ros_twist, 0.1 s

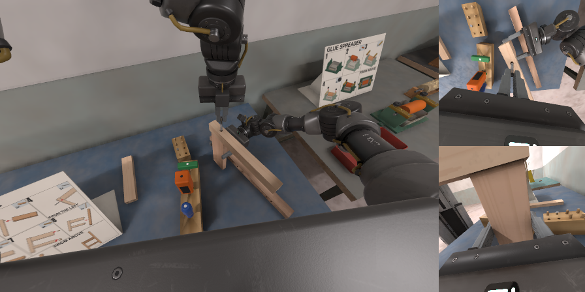R 457 -52 131, -50 86 0, 86 50 -1, 70. L 449 -62 321, 0 0 -100, -11 -99 0, 7. Base. Camera 120 -10 657, 56 -8 -83, -14 -99 0

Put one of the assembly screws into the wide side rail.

right_twist: {linear: {x: 0.000, y: 0.000, z: 0.000}, angular: {x: 0.00, y: 0.00, z: 0.00}}
right_gripper: {position: 0.060}
left_twist: {linear: {x: -0.004, y: 0.004, z: -0.061}, angular: {x: 0.00, y: 0.00, z: 0.00}}
left_gripper: {position: 0.000}
cmd_vel: {linear: {x: 0.000, y: 0.000}, angular: {z: 0.00}}
